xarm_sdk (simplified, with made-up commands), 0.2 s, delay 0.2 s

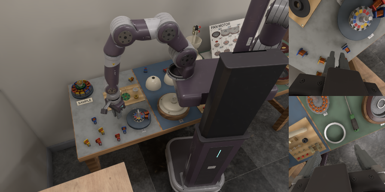R 232 -332 249, 0 0 -100, 0 -100 0, 94. L 6 519 112, 0 -1 -100, -67 -74 0, 15. Base. Camera -665 403 967, 68 -3 -73, -8 -100 -3
right.set_servo_cartesian([232.1, -332.0, 248.6, -180.0, 0.0, 0.0])
right.set_gripper_position(850)
left.set_servo_cartesian([6.4, 519.4, 112.0, 179.7, -0.5, -42.1])
left.set_gripper_position(135)
base.move(0.0, 0.0, 0.0)

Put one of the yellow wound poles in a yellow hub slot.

right.set_servo_cartesian([232.4, -332.3, 247.8, -179.9, 0.1, 0.0])
left.set_servo_cartesian([-9.2, 620.4, 87.0, 180.2, -0.1, -58.4])
base.move(0.1, -0.2, 0.0)
